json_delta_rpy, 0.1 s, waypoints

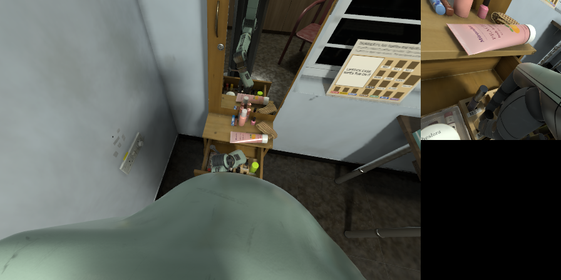R 527 -13 72, 11 9 -99, 66 -75 0, 5, tips 21 38 148, 21 72 150, 8 54 76, -13 52 67. Base. Camera 96 17 1005, 50 13 -86, 25 -97 0

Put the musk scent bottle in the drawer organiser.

{"arm": {"position": {"x": 0.0, "y": 0.0, "z": -3.0}, "grip": 0.00, "thumb": {"thumb_x": 1.1, "thumb_y": 12.0, "thumb_z": -3.0}, "index": {"index_x": 1.5, "index_y": -11.1, "index_z": -3.4}, "middle": {"middle_x": -0.1, "middle_y": -1.3, "middle_z": 0.9}, "ring": {"ring_x": 0.0, "ring_y": 0.0, "ring_z": -0.1}}, "base": {"forward": -0.2, "left": 0.0, "turn_left": 0.0}}
